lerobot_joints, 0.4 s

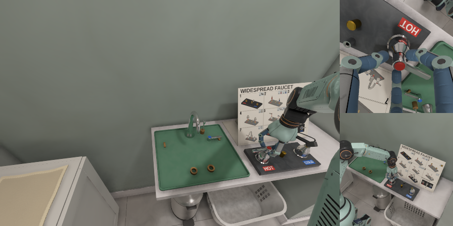R joints 39 17 100 7 56 -132, 364 -294 100, 0 0 -100, 1 100 0, 33, tips 0 -23 146, 23 13 146, -21 13 146. Torso joints 235. Base. Camera 59 196 604, 77 -12 -63, -16 -99 0
{"j1.pos": 38.8, "j2.pos": 16.5, "j3.pos": 100.2, "j4.pos": 7.3, "j5.pos": 56.0, "j6.pos": -131.9, "grip.pos": 23, "thumb_x.pos": 0.0, "thumb_y.pos": -22.6, "thumb_z.pos": 146.3, "index_x.pos": 22.8, "index_y.pos": 12.8, "index_z.pos": 146.0, "middle_x.pos": -21.1, "middle_y.pos": 12.6, "middle_z.pos": 146.1, "t1.pos": 235.1, "forward.pos": 0.0, "left.pos": 0.0, "turn_left.pos": 0.0}

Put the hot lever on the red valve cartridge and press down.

{"j1.pos": 38.9, "j2.pos": 16.1, "j3.pos": 99.9, "j4.pos": 7.2, "j5.pos": 56.7, "j6.pos": -131.9, "grip.pos": 22, "thumb_x.pos": 0.0, "thumb_y.pos": -23.2, "thumb_z.pos": 145.8, "index_x.pos": 20.1, "index_y.pos": 11.4, "index_z.pos": 147.0, "middle_x.pos": -20.8, "middle_y.pos": 12.0, "middle_z.pos": 146.2, "t1.pos": 235.1, "forward.pos": 0.0, "left.pos": 0.1, "turn_left.pos": 0.0}
